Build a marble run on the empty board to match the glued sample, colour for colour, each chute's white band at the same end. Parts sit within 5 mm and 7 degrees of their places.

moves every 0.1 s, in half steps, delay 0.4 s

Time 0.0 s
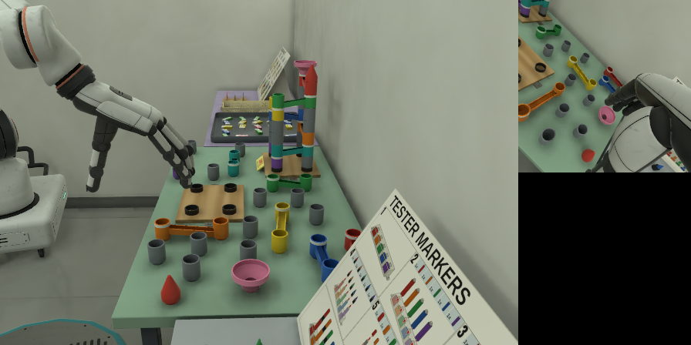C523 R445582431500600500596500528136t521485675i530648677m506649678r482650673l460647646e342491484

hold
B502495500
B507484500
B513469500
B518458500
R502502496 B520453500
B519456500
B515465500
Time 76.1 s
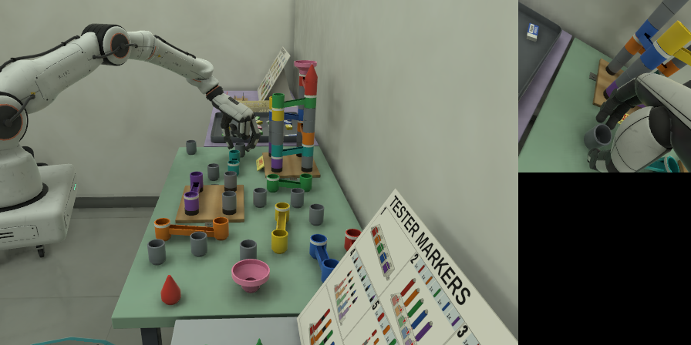C523 R483630619500600500598500479043t521534677i534599678m509598678r486557594l470555585e401534535

Rt500504500i500496500m500495500
Rt500499500i500496500m500500499
Ri500496500m500501499
Rt500505499i499500500m500497499l500500499
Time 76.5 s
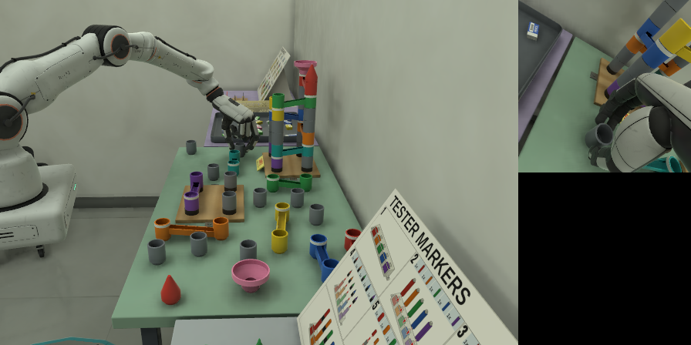C523 R483630619500600500598500479034t522538677i534594678m509592678r486557594l470555585e401534535

Rt501512498i499499500m500494499r500501497l501501497
Rt501510498i499500499m500495499r500500496l501501496
Rt500509498i500497499r500500496l501501496
Rt500510498i500496499m500494498r500500496l501501496
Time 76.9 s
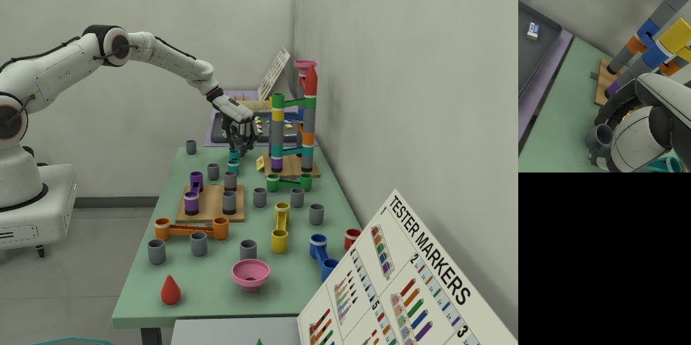C523 R483630619500600500598500479032t521537677i534591678m509591678r486557594l470555585e401534536

Rm500493498r500500496l501501497
Rr500501496l500501497
R498496496r500501496l500500497
R498480496r500501496l500501497
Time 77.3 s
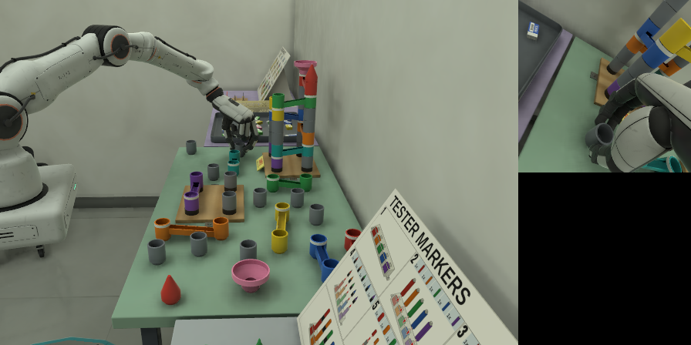C523 R483630619500600500598500479030t522540677i534592678m509591678r486557589l470557580e401534536

R498462496
R498442484502502500500t501511497i499496499r499501497l500501497
R497430466500506500500r499501497
R499424444500508500500t501512497m500493497r499502498l500501498
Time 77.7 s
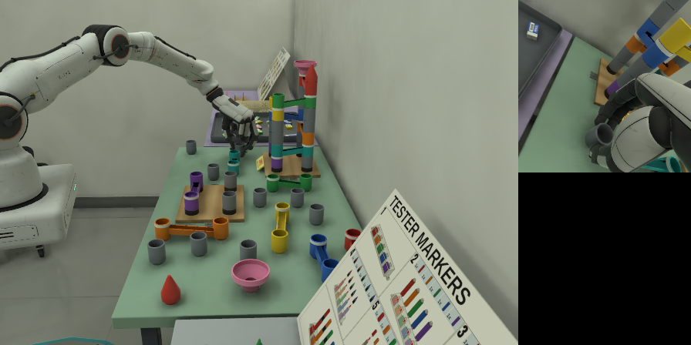C523 R483630619500600500598500479030t522540677i534591678m509591678r486558584l470558576e401534535

R497430427498508500500t501513497i499495499m500492497r500502499
R498440413498508500500t501515496i499494498m499491496r500502499
R497448407498508502500m499491497
R495462401498510502500
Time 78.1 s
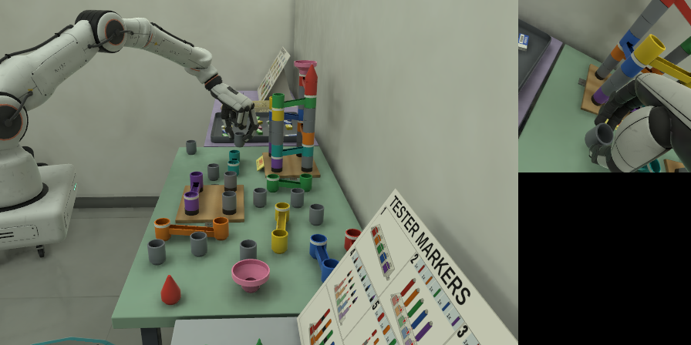C523 R483616613501600501597499475030t522540676i534591678m509591678r486559580l469559573e399520530

R498472399498510500500
R496484397496510500500
R496492393496510502500
R496498393498510502500
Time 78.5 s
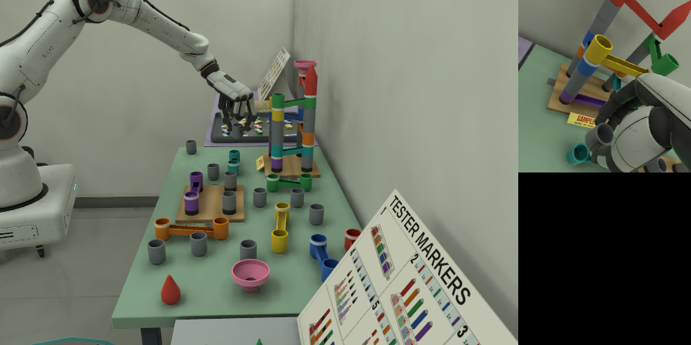C523 R482605593501600501595499469029t522541676i534591677m508590678r486561579l469560572e396503517

R498500393498510502500
R496500395496510500500
R496500395496510500500
R495504403498508500500
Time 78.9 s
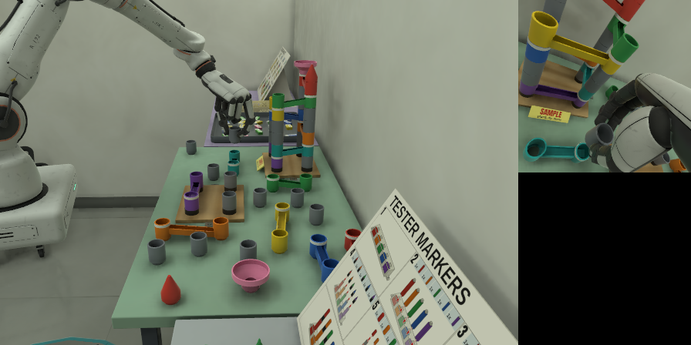C523 R481603574501600500593499464029t522541676i534591677m508590678r486561579l469560572e393494508

R496512413498506500500
R496524435498506500500
R498532460
R498532480
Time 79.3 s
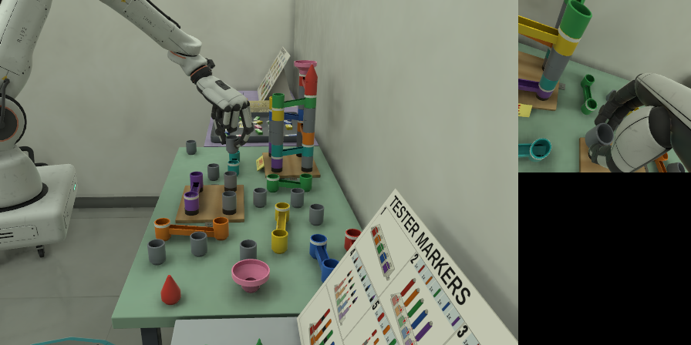C523 R480604549501600500590499457029t522541676i534591677m508590678r486561579l469560572e389484494

R499524492498502500500
R498512496t500511498i499496499m500492497
Rt500509498i499497499m500493497
hold
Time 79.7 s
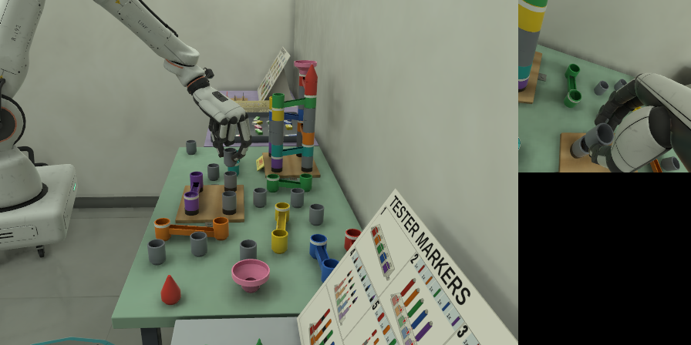C523 R480609539501600500589499455029t522541676i534591677m508590678r486561579l469560572e389483491

hold
R500504500498500502500
R500510500
R500512500
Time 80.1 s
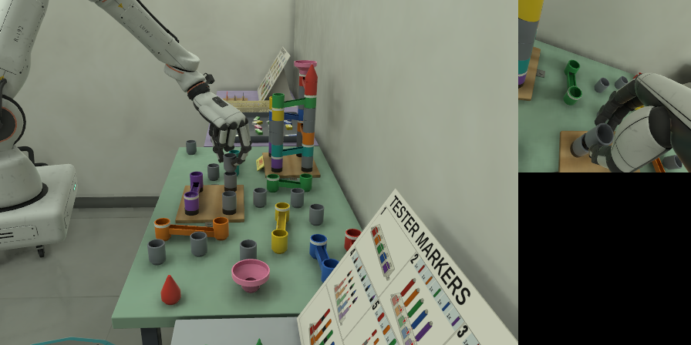C523 R480612539501600499589499454030t522540677i533591677m508590678r486561579l469560572e390484492

R500512498t500511497
R500510498
R498510496t500512497
R498508496i500496499m500493497
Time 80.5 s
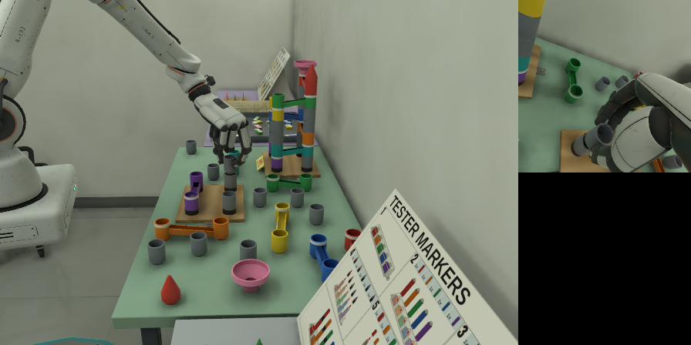C523 R480614539500600498589499454030t522540677i533591677m508590678r486561579l469560572e391485494

R498504498
R498502498t500513497m500492497
Rt500514497i499495499m500491497
hold
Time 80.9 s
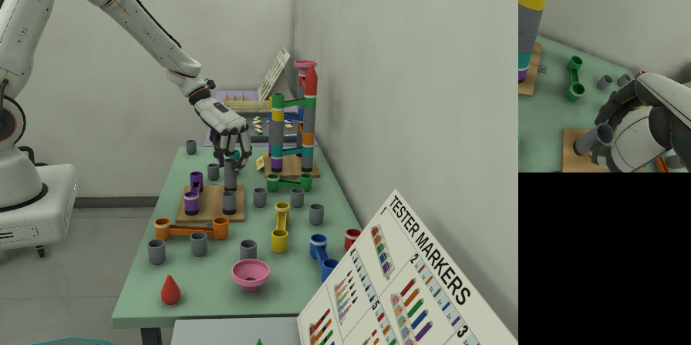C523 R480616539500600498589499454029t521540676i533591677m508590677r486561579l469560572e392486494

hold
Rt500507499i500498500m500496499
R498500498t500500499i501500500m500499500
Rt500499500i500501500m500501500
Rt500499500i500502500m500502500
Rt500499500i499503500m500502500
Rt500498500i500503500m500503500
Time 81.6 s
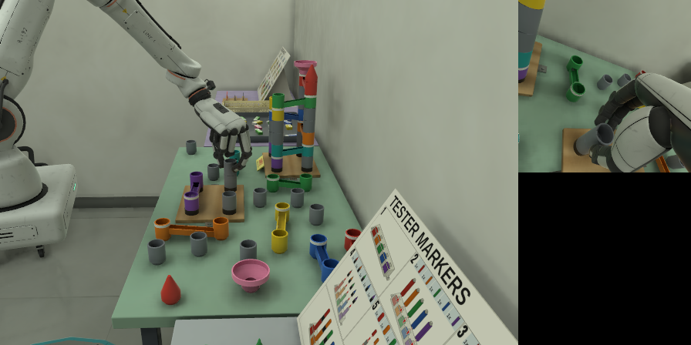C523 R480616539500600498589499454030t521540677i534591678m509590678r486561579l469560572e392486494

Rt500493500i500507500m500509500r500498505l501498504
Rt500494500l500498504
Ri500505500r500496506l501497508
Rr500498507l500499505
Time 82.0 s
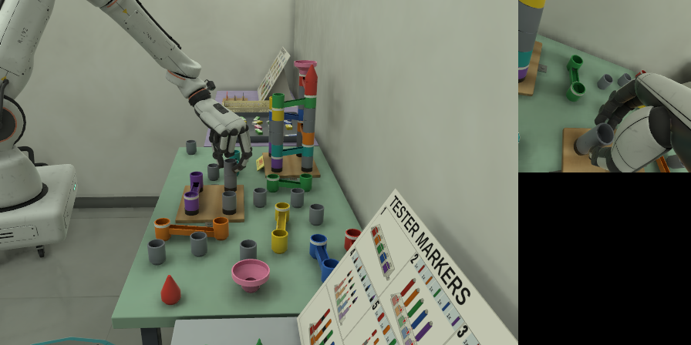C523 R480617539500600498589499454034t521537676i534594678m509593678r486561579l469560572e392486495

Rr500499506l500500504
Rr500501505l500500502
R500494498t501497500i500504500m500504500r500500503l501500502
R500478498t501493500i500507500m500508500r500500503l501500502
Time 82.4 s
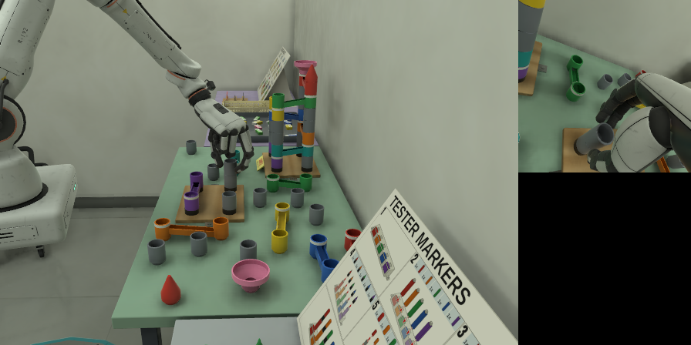C523 R480617539500600498589499454048t521531676i534600678m509601678r486558585l469557577e392486495

R498460500l501500502
R491446509t500496500l500499502
R482440524
R467452549
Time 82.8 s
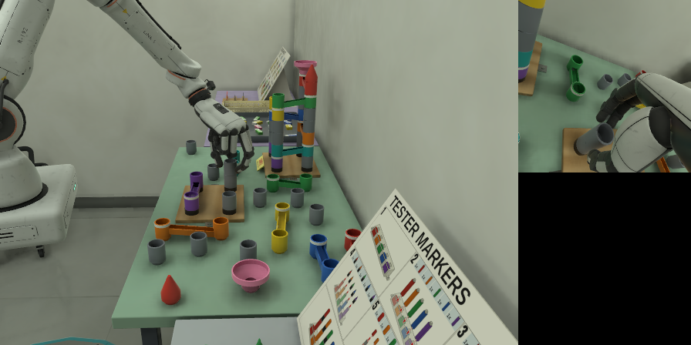C523 R480616539500600498589499454053t521530676i534604678m509604678r486557592l469556582e392486494

R457470570l501500500
R452500578502500502500
R455526572
R462548559
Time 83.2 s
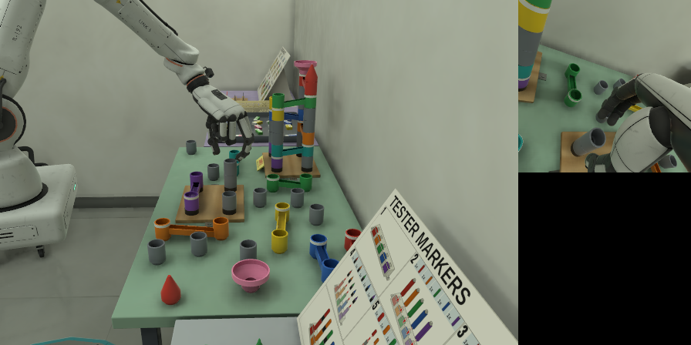C523 R477604543501600498589499454063t522524676i534608678m509609678r486557594l469556585e387483492

R472560544
R481558526504498500500
R489548515
R493532505
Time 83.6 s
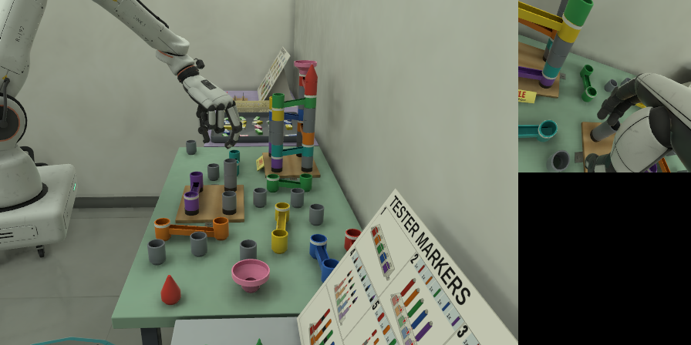C523 R468606560500600498588499453063t521524676i534608678m509609678r486557594l470556584e387487501

R498520500
R498508498
R498502498
hold
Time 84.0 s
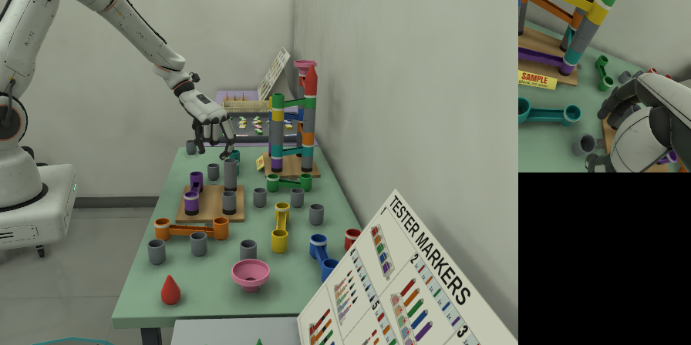C523 R465617565500600499589499454063t521524676i534608678m509609678r486557594l470556584e388491507

hold
R498510498t500503500i500498500m500497500
R498522498t500505500i500496500m500495500
R498532498m500495500
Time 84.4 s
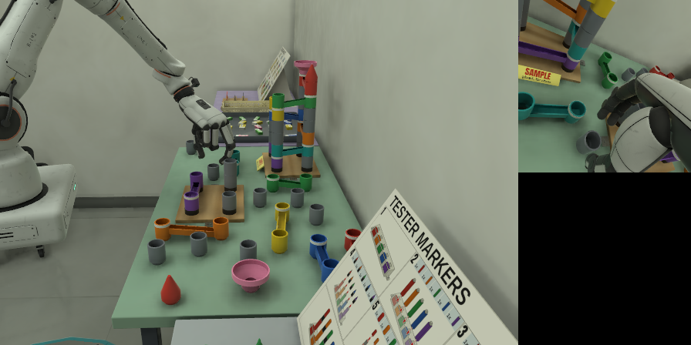C523 R464620566500600500589500454063t521524676i534608678m509609678r486557594l470556584e389492508

R498532498t500504500i500496500m500495500
R498528498t500503500i500496500m500495500
R498520498t500503500m500495500
R498512498t500503500i500496500m500495500
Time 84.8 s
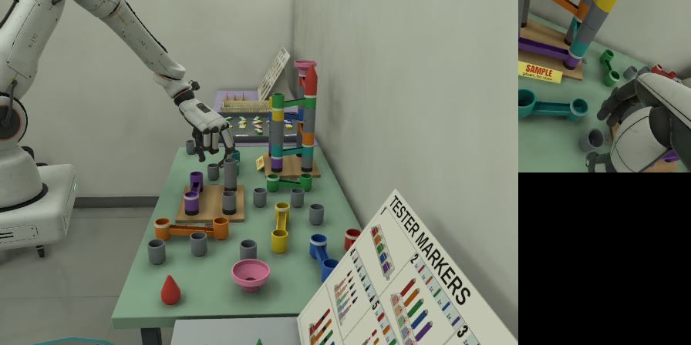C523 R464624566500600500589500454056t522528676i534605678m509605678r486557594l470556584e390493509

R498508498t500504500i500496500m500495500
Rm500495500
Rt499504500i500496500m500495500
Rt499504500m500495500
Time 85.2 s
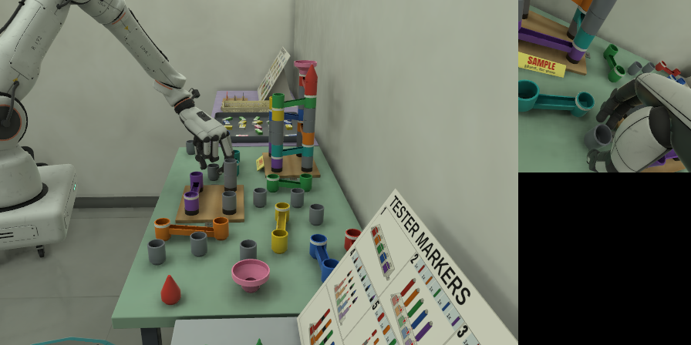C523 R464630566500600500589500454046t522532676i534600678m509598678r486557594l470556584e391496512

Rt500504500i500496500m500495500
Rt500504500i500496500m500495500
Rt500499500m501500500
Ri500496501m500501500
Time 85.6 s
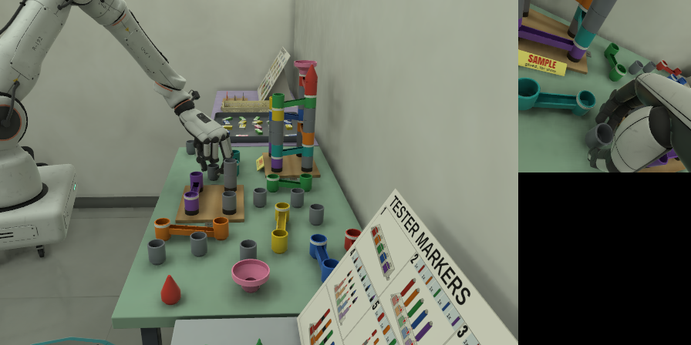C523 R464631566500600500589500454037t521536677i534596678m509592678r486557594l470556584e392496512

Rt500505499i499500500m500497499r500500499
Rt501511498i499498499m500494498r500500496l500500497
Rt501509499m500496499l501500496
Rt500508499i500497499m500495499r500500496
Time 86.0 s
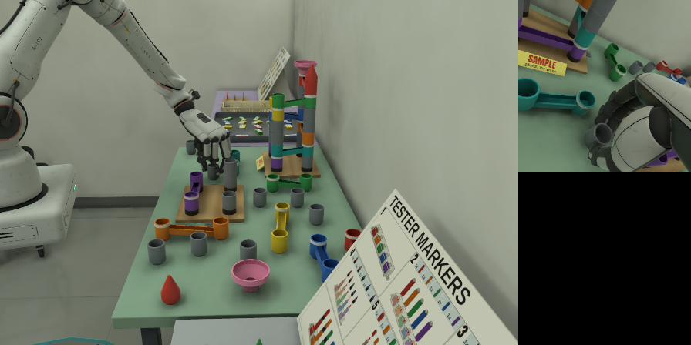C523 R464631566500600500589500454033t521536677i534592678m509590678r486557594l470556584e392496512

Rt500509498i500496499m500495498r500500496l501501496
Rt500510498m500494498r500500496
R500496498t501512498i499494499m499493498r500501496l500501497
R500484498r500501496l500501497
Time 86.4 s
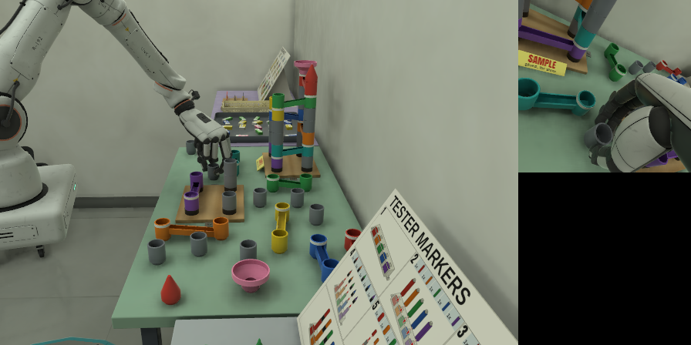C523 R464631566500600500589500454030t521539677i533592678m509589678r486557590l470556581e392496512

R498466496t500512497r499501496l500501497
R495448485m500493497r499501496l500501497
R492434475t500513497i499494498l500501497
R486430456500502502500m500492497r500502498l500501498
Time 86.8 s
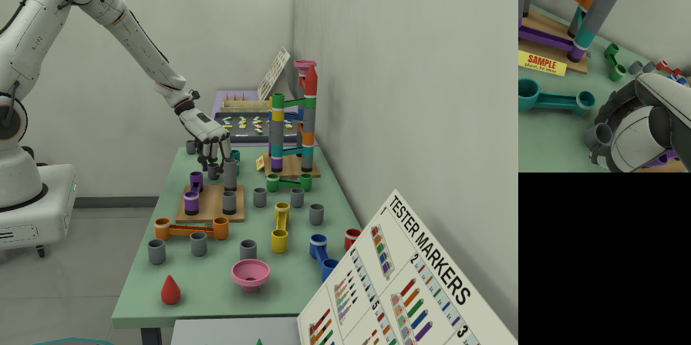C523 R464629566500600500589500454029t521539677i534591678m509588678r487557585l470557576e391496512

R482432440498502502500t501515496i499493498
R479442428498500502500t501516496m500492497r500502499
R475454423r499502499
R477470425498500502500
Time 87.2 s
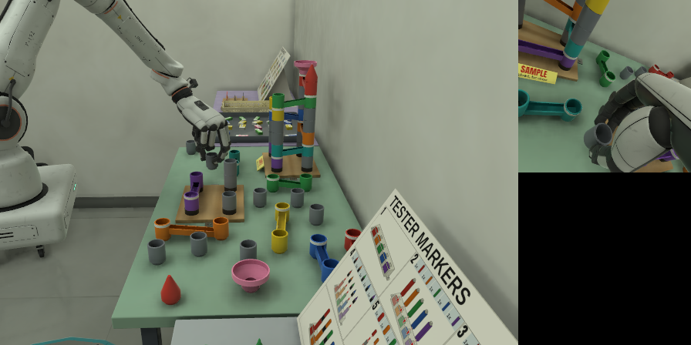C523 R462616561500600500589500454029t521539677i534591678m509588678r486558581l469559573e387488503

R478484432
R483506448
R489524465
R496526482
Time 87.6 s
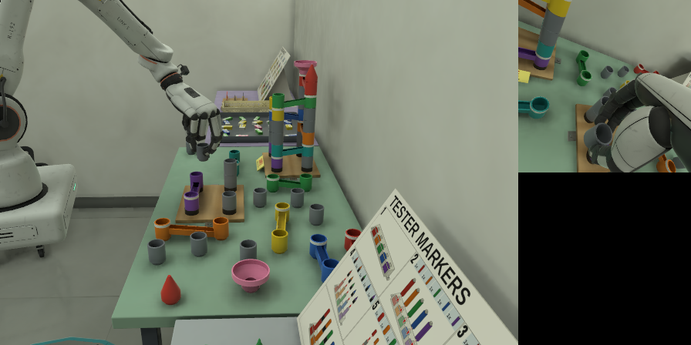C523 R457606545499600500589501454028t521540677i534591678m509588678r485561580l469559572e379480488

R499520494
R498510498498500500500
hold
hold
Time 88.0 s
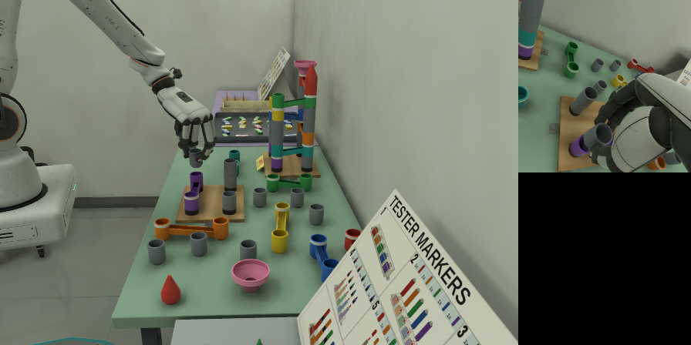C523 R455610537499600499589501454028t521540677i534591678m509588678r485561580l469559572e377478485

hold
R500506500
R500512500498500500500
R500516498
R500514498
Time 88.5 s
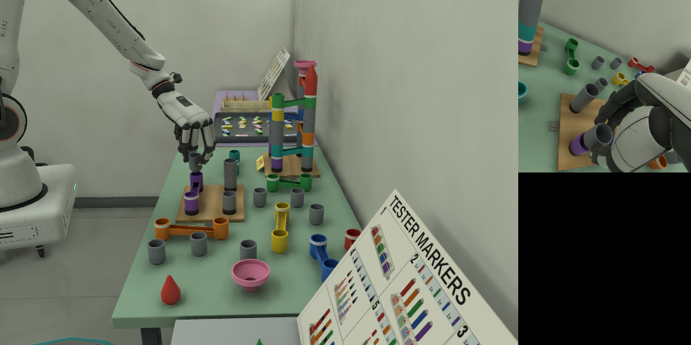C523 R455611537499600498589500454028t521540677i534591678m509588678r485561580l469559572e378479486

R498512498
R498510498
R500506498
R500504498
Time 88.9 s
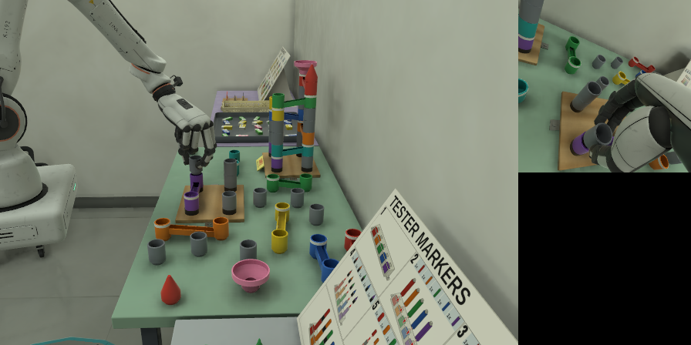C523 R455614537499600497589500454028t521540677i534591678m509588678r485561580l469559572e380480489

hold
hold
Rt500508498i499497499m500496498
Rt500499500i500499500m500499500
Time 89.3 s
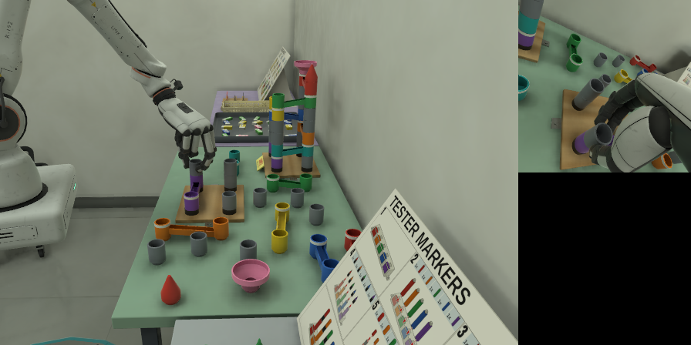C523 R455616537499600497589500454029t521539677i534591678m509588678r485561580l469559572e380480489

R500500498i500501500m500501500
Rt500499500i500502500m500502500
R498500498t500499500i500503500m500503500
Rt500498500i500503500m500503500
Rt500493500i500508500m500511500r500499502l501498503
Rm500511500r500497509l501496505
Rt500496500r500499507l500499506
Rm500502500r500499504l500499504
Rr500500503l501500502
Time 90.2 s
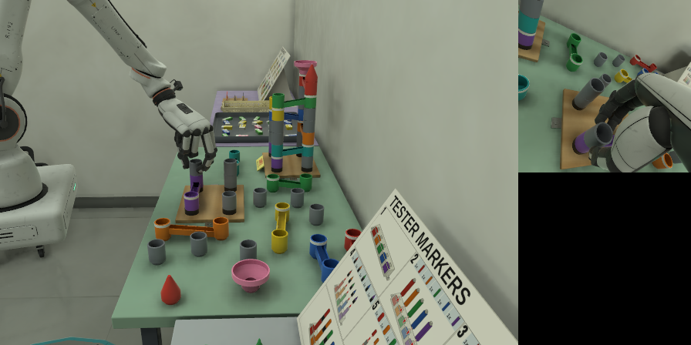C523 R454617537499600497589500454036t521536677i534595678m509592678r485561580l469559573e380480490

Rl501500502
Rt501501500r500500503l501500502
Rt501500500r500500503l500500502
R500488498i500501500m500501500r500500503l500500502
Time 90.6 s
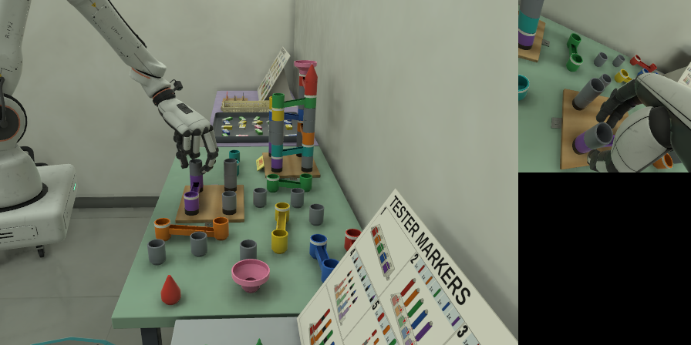C523 R455617537499600497589500454050t521531677i534601678m509602678r486558588l469556579e380480490

R500470498t500499500r500499502l501500503
R502454502500498500500r500499502l501500502
R507448511500494502500
R517460532502488502500l500500501
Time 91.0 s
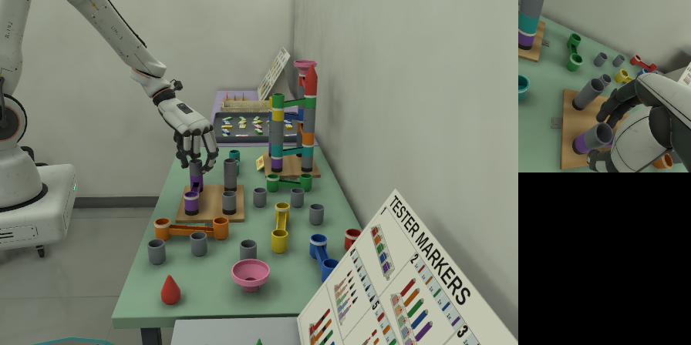C523 R455616537499600497589500454049t521531677i534602678m509602678r486558592l469556582e380480490

R527482553502484500500
R536500570500482500500
R541510580502478500500
R544514583504476498500
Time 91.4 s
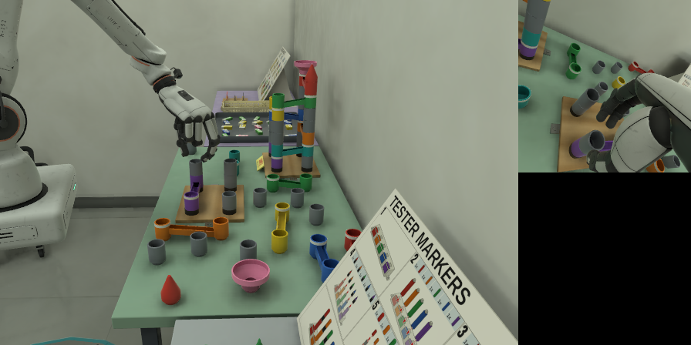C523 R457606541498600498591501458051t521530677i534602678m509603678r486557594l470556584e377479485

R544514585504474498500
R542512584504474498500
R542512582504476498500
R541514576504478498500
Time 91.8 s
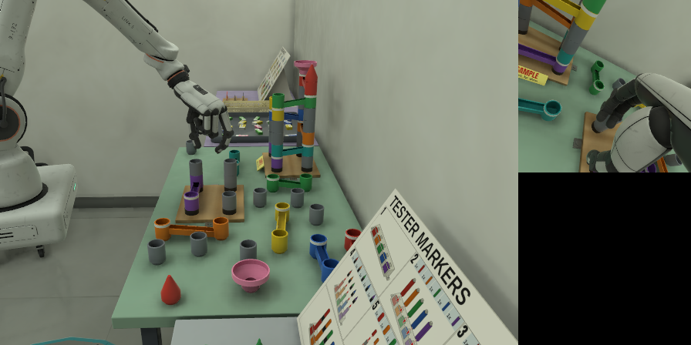C523 R466608558498600498596501473051t521530677i534602678m509603678r486557594l469556585e384483495

R537518572504480496500
R527524555504484496500
R517534534504488498500
R509532515504492498500
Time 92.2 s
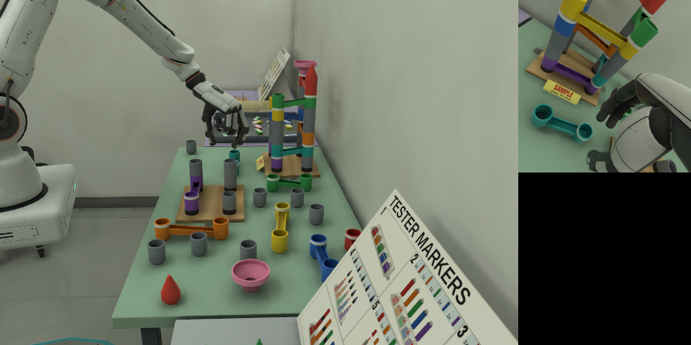C523 R474611575498600498599501490051t521530677i534602678m509603678r486557594l469556585e390489503

R502526504504496498500
R498514500
hold
hold
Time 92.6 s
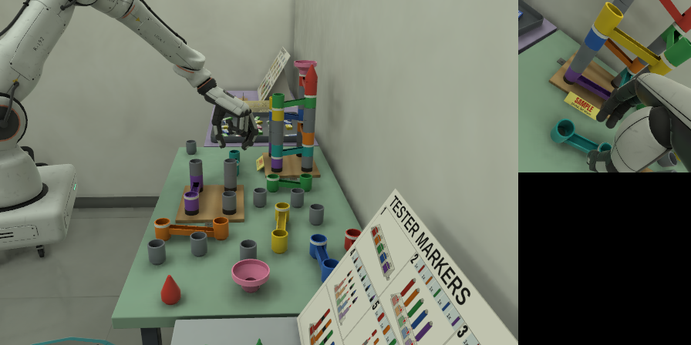C523 R480618586499600498600501501051t521530677i534602678m509603678r486557594l469556585e396497511

hold
R498514498t500504500i500497500m500496500
R498530500502500498500t500506500i500495500m500494500
R496540500m500494500
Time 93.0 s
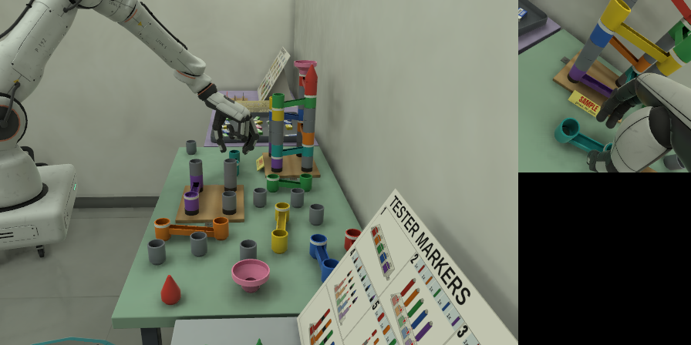C523 R480620586499600500600501502051t521530677i534602678m509603678r486557594l469556585e396498511

R496540498t500505500i500495500m500494500
R498538498t500504500i500495500m500494500
R500530498t500504500i500495500m500494500
R498518498t500505500i500495500m500494500
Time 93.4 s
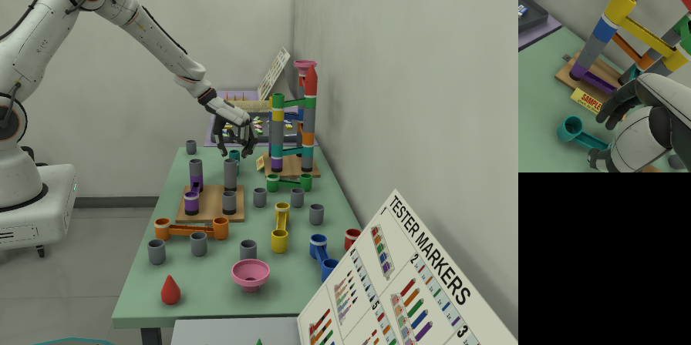C523 R480626586500600500600500502041t522535677i534598678m509597678r486557594l469556585e398500513

R498508498t500505500i500495500m500494500
Rt500505500i500495500m500494500
Rt500505500i500495500m500494500
Rt500502500i500495500m500499499
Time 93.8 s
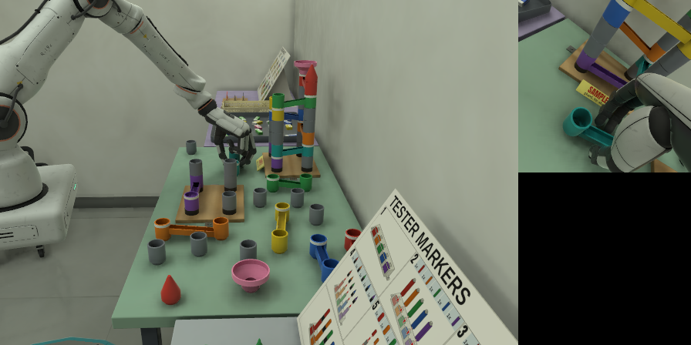C523 R480633586500600501600500502031t522540677i534593678m509590678r486557594l469556585e399503515

Rt500500499i500495500
Rt500503499i500499500m500498499
Rt500509498i499498499m500495499r500500499l501500499
Rt501515497i499496498m500493498r500500496l501500496
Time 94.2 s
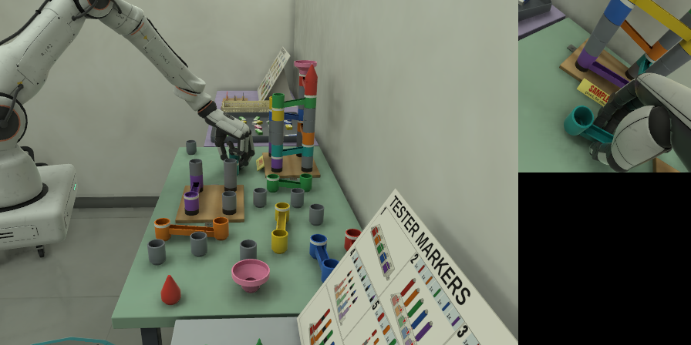C523 R480634586500600501600500502020t522544677i534586678m509585679r486557594l469556585e399504516

Rt501518495i499493497m499491496
Rr500500496l501501496
Rr500500496l501501496
R500494498t501516496r500501496
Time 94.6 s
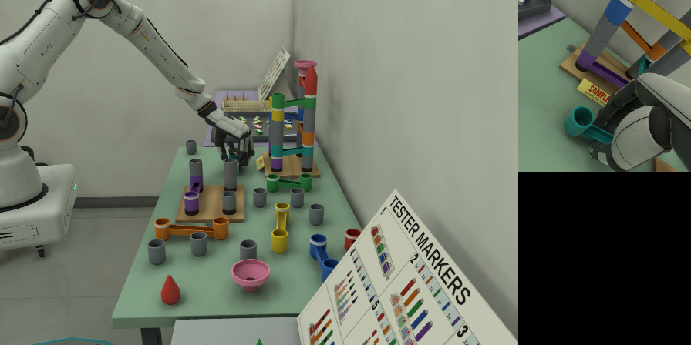C523 R480634586500600501600500502018t522545677i534585678m509584678r486557593l470556584e399504516

R500480498r500501496l500501497
R498462496500498500500r500501496l500501497
R496440484500486500500
R495428469500476500500r500501496l500501497
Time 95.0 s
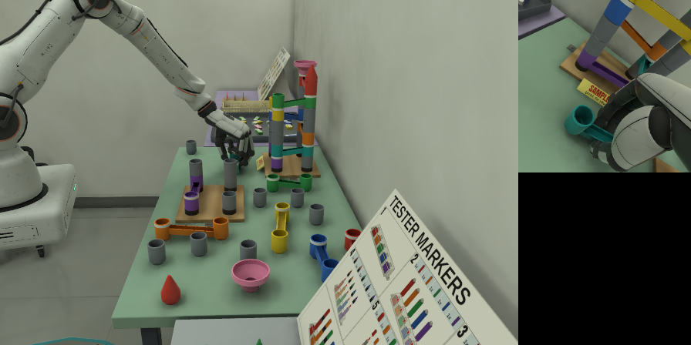C523 R480634586500600501600500502017t522546677i534585678m509584678r486557588l470557578e399504516

R496424455500470500500
R495428445500468500500
R492436441500466502500r499502498l500501499
R492446441500466502500
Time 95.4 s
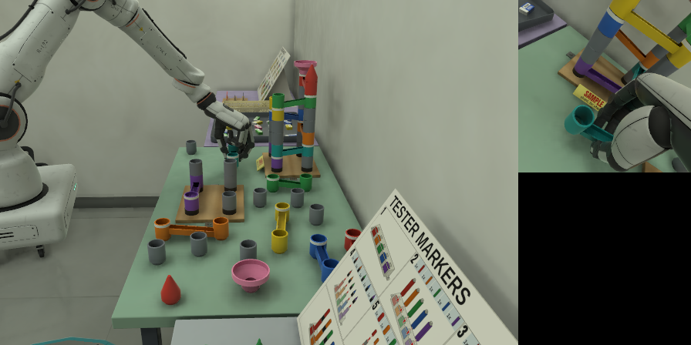C523 R479622583501600501599499511017t522546677i534585678m508584678r486558583l470558574e396496509

R493456445500468502500
R495464451500472502500
R494470457500476502500
R496476459502480502500
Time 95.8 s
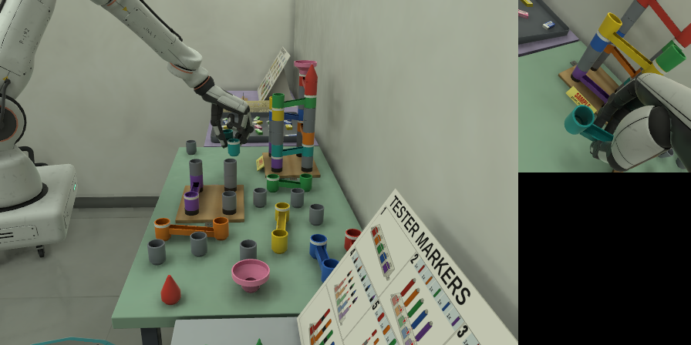C523 R478610573501600500594499533017t522546677i534585678m508584678r486560580l469560573e392487497

R496480461502480502500
R495480465500480502500
R493482465500482502500
R495484463500482502500
